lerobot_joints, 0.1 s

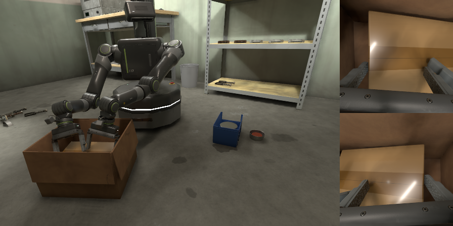R joints 38 13 69 29 -74 -1, 711 -216 157, 50 29 -82, 16 -96 -24, 110. L joints 64 -15 31 8 -72 24, 688 -85 158, 23 -26 -94, -5 -97 25, 110. Torso joints 21. Camera 1341 294 616, -91 -9 -39, -8 100 -4
{"right_j1.pos": 37.9, "right_j2.pos": 13.4, "right_j3.pos": 69.3, "right_j4.pos": 28.8, "right_j5.pos": -74.0, "right_j6.pos": -0.7, "right_grip.pos": 100, "left_j1.pos": 63.7, "left_j2.pos": -15.0, "left_j3.pos": 30.5, "left_j4.pos": 8.1, "left_j5.pos": -72.0, "left_j6.pos": 23.6, "left_grip.pos": 100, "t1.pos": 20.5}

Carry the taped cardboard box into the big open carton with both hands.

{"right_j1.pos": 37.7, "right_j2.pos": 12.6, "right_j3.pos": 68.0, "right_j4.pos": 29.5, "right_j5.pos": -72.4, "right_j6.pos": -1.4, "right_grip.pos": 100, "left_j1.pos": 64.4, "left_j2.pos": -15.2, "left_j3.pos": 27.4, "left_j4.pos": 9.5, "left_j5.pos": -68.5, "left_j6.pos": 23.0, "left_grip.pos": 100, "t1.pos": 20.8}
